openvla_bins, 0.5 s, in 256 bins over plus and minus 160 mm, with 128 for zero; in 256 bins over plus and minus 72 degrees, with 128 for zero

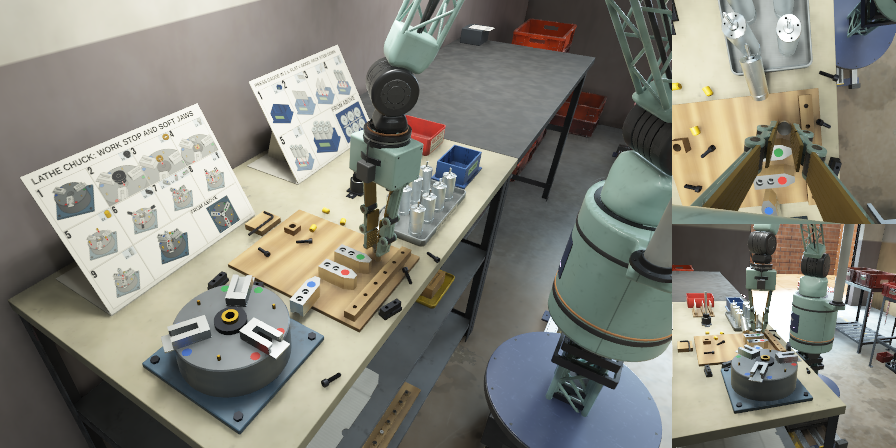R 88 37 1041, -3 82 57, 67 44 -60, 25. Base. Camera 701, 1 -81 -58

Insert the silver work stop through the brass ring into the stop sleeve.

115 97 87 128 128 128 18 128 128 128
